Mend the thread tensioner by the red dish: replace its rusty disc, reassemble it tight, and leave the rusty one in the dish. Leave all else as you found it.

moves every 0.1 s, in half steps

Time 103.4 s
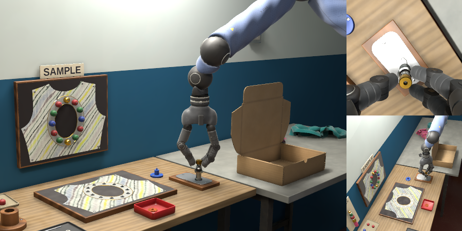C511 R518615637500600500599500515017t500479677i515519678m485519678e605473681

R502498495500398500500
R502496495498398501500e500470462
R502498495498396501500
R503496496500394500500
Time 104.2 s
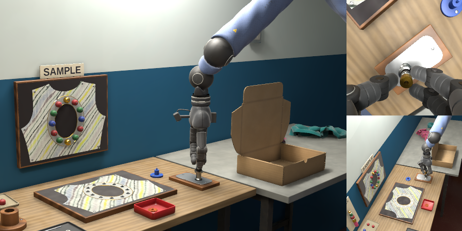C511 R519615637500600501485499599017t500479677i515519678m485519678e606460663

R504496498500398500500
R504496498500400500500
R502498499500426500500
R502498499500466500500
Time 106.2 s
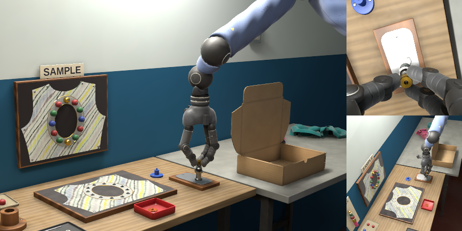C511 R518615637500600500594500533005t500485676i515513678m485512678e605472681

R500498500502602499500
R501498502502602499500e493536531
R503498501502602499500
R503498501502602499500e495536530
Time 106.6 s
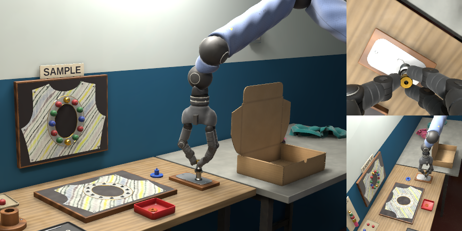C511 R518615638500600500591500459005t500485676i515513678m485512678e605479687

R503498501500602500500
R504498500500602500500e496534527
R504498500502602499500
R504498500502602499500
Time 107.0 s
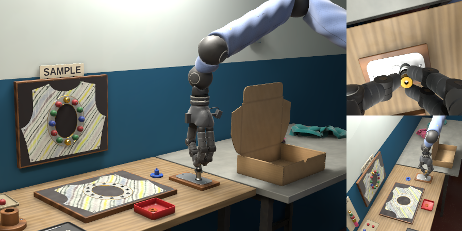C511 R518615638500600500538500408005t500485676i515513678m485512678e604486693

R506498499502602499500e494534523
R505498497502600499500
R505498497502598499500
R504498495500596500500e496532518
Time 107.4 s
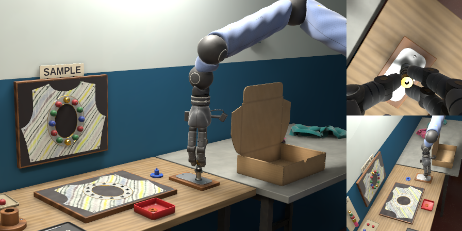C511 R518615639500600500466500406005t500486676i515514678m485512678e604493698

R504498495500596500500
R504498495502598499500e495528512
R502498495502598499500
R502498495502598499500
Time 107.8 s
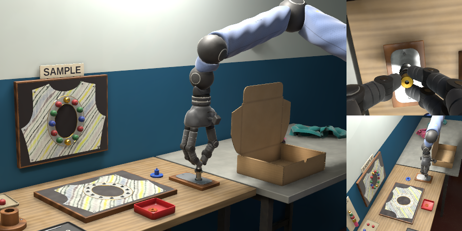C511 R519615638500600500412500452005t500485676i515514678m485512678e603499701

R502498495501598502500e492530511
R502498495501598502500
R500498496500596500500e493526508
R500498496500590500500m500491497
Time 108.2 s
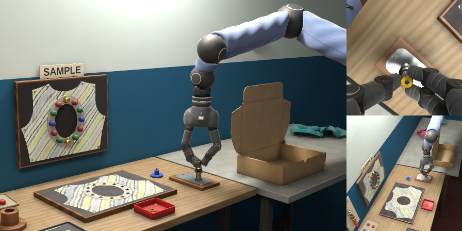C511 R519615638500600500402500522005t500485676i515514678m485512678e602505704

R500498496500558500500
hold
R499498498
hold
Rt500510496i500492497m500494498
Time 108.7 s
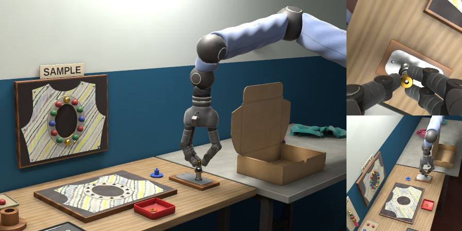C511 R519615638500600500408500538005t500485676i515514678m485512678e602507705

R499498498502496499500t500503499i500497499m500498499e499490494
R499498498502486499500t500499500i500501500m500501500e501470486
R499498498500456500500t500498500i500502500m500502500e506458481
R502498499500424500500t500498499i500504500m500504500
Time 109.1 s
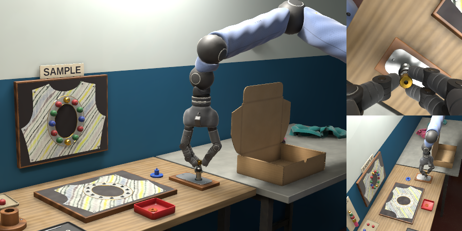C511 R519615638500600500401500517010t500482677i515515678m485513678e602501702

R502496499500408500500t500497499i500504500m500504500e505472488
R500498500500404500500
R500496500500402500500t500499500i500502500e504472486
R500498500500402500500i500501500m500502500
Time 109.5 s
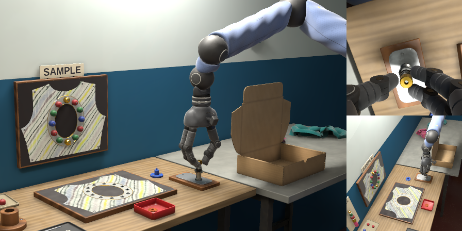C511 R519615638500600500410500456015t500480676i515519678m485517678e603495699

R500496500500402500500m500502500e503474485
R499498498499408498500t500499500e500488491
R499498498499412498500
R499498498500410500500
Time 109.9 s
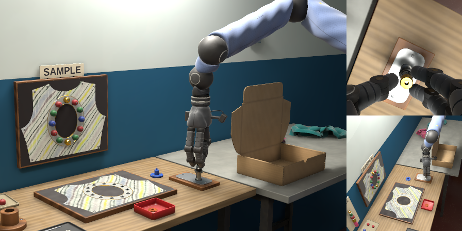C511 R518615638501600500466500406017t500480676i515519678m485519678e604490696

R499496498500404500500
R498496496500400500500e502472478
R498496496500398500500
R498496496500398500500e500470475
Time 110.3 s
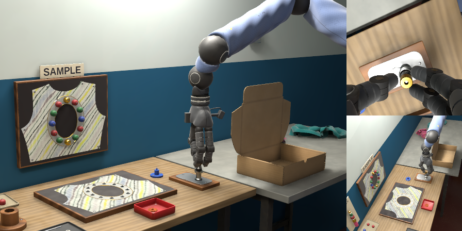C511 R518615638500600500539500408017t500479676i515519678m485519678e604484692

R498498496500398500500
R498496496498398501500e501470472
R500498496500398500500
R500496496500398500500
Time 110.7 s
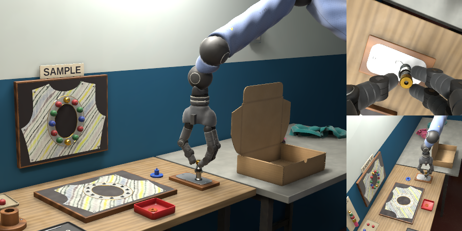C511 R518615638500600501592500460017t500479676i515519678m485519678e605477686

R502498495500398500500e499472469
R500496496500398500500
R500496496500398500500e499470464
R500496496500398500500
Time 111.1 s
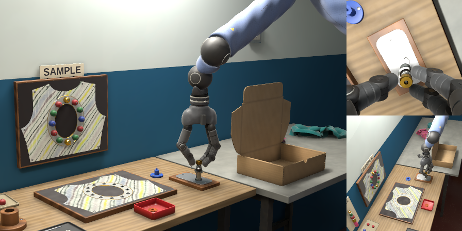C511 R518615637500600501594499534017t500479676i515519678m485519678e605470678

R503498496500398500500e500472462
R503498496498396501500
R504496495497394499500e501474459
R504496495500394500500
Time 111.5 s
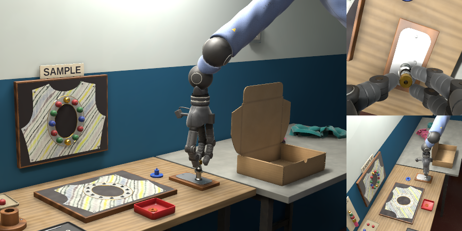C511 R518615637501600500543500590017t500479676i515519678m485519678e606463669

R503498496500392500500
R503498496500392500500
R502496499500394500500e497476452
R504496498500398500500
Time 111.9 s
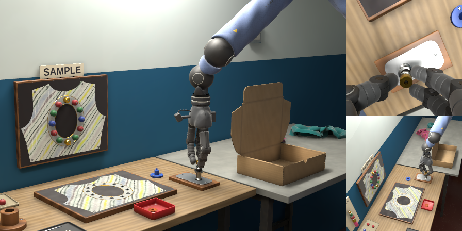C511 R519615637500600501467500594017t500479676i515519678m485519678e606457658

R504496498500400500500
R502498499500426500500e498498488
R502498499500466500500
hold
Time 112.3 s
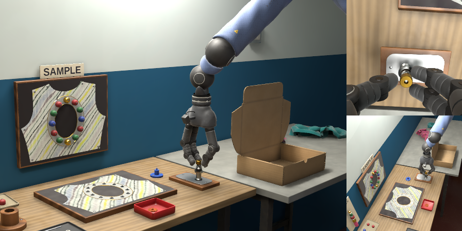C511 R519615637500600501430500572017t500479676i515519678m485519678e606455654

hold
hold
hold
Rt500510499i500494500m500494500
Rt500511498
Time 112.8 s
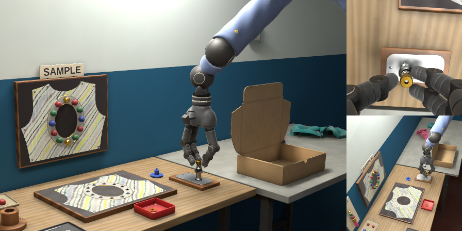C511 R519615637500600501430500572015t500481676i515518678m485518678e606455654

Rt500512498i500493500m500493500
Rt500513497i500493500m500494500
Rt500513496i500493500m500493499
Rt500514495i500492499m500492499
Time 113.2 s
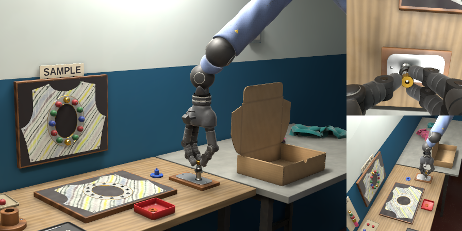C511 R519615637500600501430500572006t500486677i515515680m485514679e606455654

Ri500490498m500490498
Ri500487495m500488496
Ri500487495m500488495
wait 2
R499500498500504500500
R499500498500514500500e494516528
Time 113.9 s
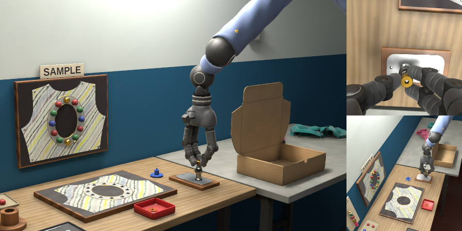C511 R519615637500600501431500573005t500485677i515514680m485512679e606455654

R499500498500550500500
R499500498500586500500i500496497m500498498
R497500499500604500500i500495497m500497497
R497500499500610500500i500493496e493534551
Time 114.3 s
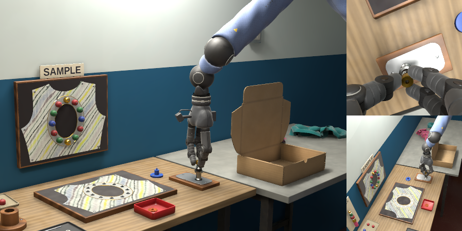C511 R519615636500600500477500597006t500486677i515515679m485514679e606460664

R498500501500610500500i500489495m500493496
R498500501502610499500i500487495m500490496
R499500503502608499500m500489496
R501500502502606499500e494536539
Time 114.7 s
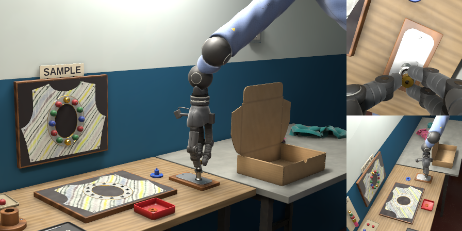C511 R518615637500600500553500585005t500486677i515514679m485513678e605467674

R501500502502604499500
R501500502502604499500
R501500502502604499500e494536537
R504500503502604499500
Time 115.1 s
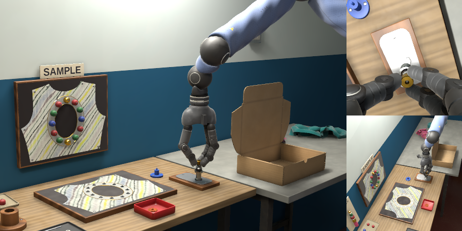C511 R517615637500600500597500525005t500486677i515514679m485513678e605474682

R503500501502604499500
R504500500502604499500i500489496m500496500e495538534
R504500500500604500500m500494500
R504500500502604499500i500490496m500492499e494536528
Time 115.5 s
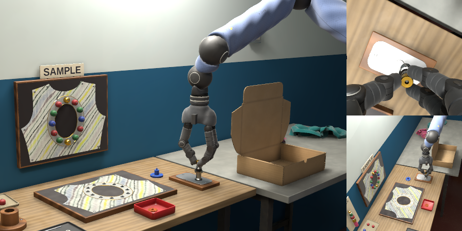C511 R517615638500600500587500451005t500486677i515514679m485514679e605481689

R506500499502602499500m500490497
R505500497502602499500i500491496m500488495e493536526
R505500497500604500500i500492497
R505500497500604500500e494536523
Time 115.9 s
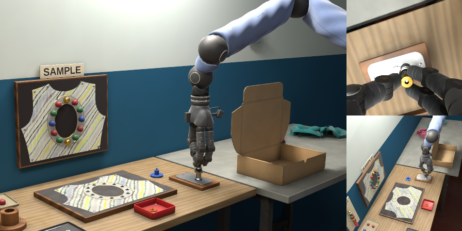C511 R518615638500600500530500405005t500486677i515514679m485512679e604488695

R505500497502602499500
R504500495502600499500
R504500495500598500500e494536519
R504500495500598500500
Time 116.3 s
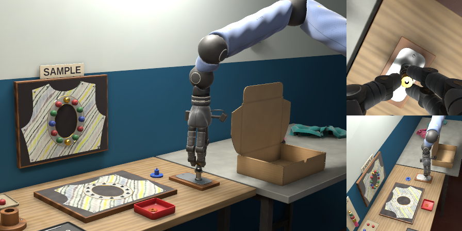C511 R519615639500600500458500409005t500486677i515513679m485513679e604494699

R503500496500598500500e494532514
R502500495500600500500m500497498
R502500495500600500500i500495498m500495497
R499498494500600500500e492530511
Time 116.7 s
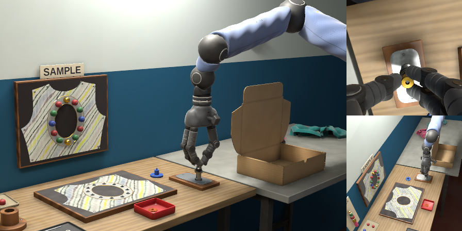C511 R519615638500600500409500459004t500486677i515511678m485515679e603501703

R498498496502600499500i500498499m500489495
R496498497502600499500i500501501m500487495
R496498500500594500500i500504502m500487495e496526509
R496498502501562502500
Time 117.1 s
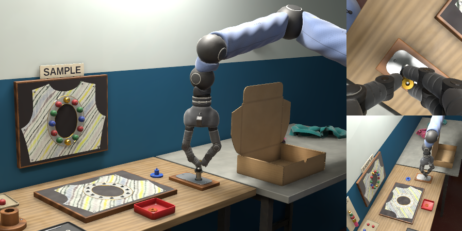C511 R519615637501600500402501520003t500487677i515507677m485517679e602506704

hold
hold
hold
R497496504t500507497i500502501m500496499e502496499
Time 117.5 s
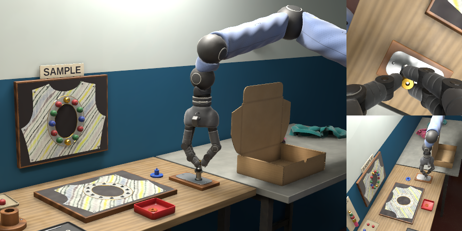C511 R519615637500600500407500537003t500486677i515507677m485517679e602506704

Rt500501500i500501500m500499500e502486495
Rt500499500i500502500m500501500e503480492
R500492504t500498500i500504500m500503500e504476491
R500482504500502500500t500497499i500506500m500504499e509472491
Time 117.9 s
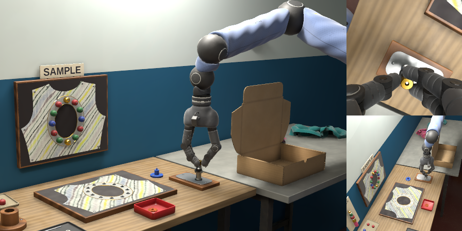C511 R519614637500600500407500537007t500483678i515507676m485519680e602502702

R500468504t500493499i500514501m500507499e511462487
R500452504t500484499i500522501m500513499e516448483
R502440499t500480499i500527500m500517499e517450484
R500426496t500486500i500518501m500511500e518456486
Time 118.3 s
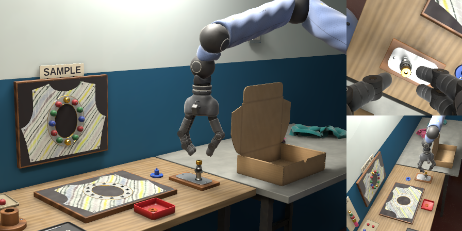C511 R519606638500600500408500538037t500469677i515527677m485530679e606492699

R498416496i500509501m500505500e524440476
R499410498m500501500e530426466
R501414497e527436470
R501432497e518462484
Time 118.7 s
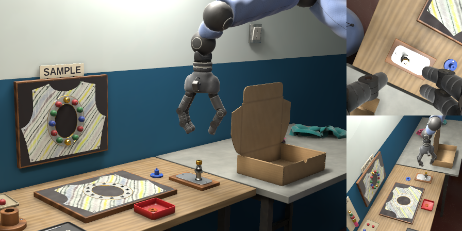C511 R519586638500600500407500538050t500463677i515536678m485536678e612478693

R501454497e509480491
R499476498e503492496
R499490498500500500500e499500498
hold
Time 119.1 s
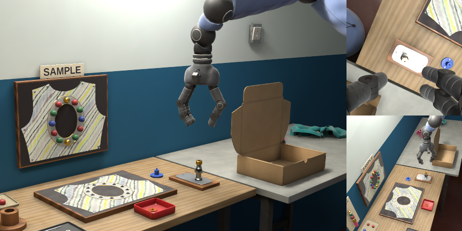C511 R519582638500600500408500538050t500463677i515536678m485536678e613474692

hold
hold
hold
hold
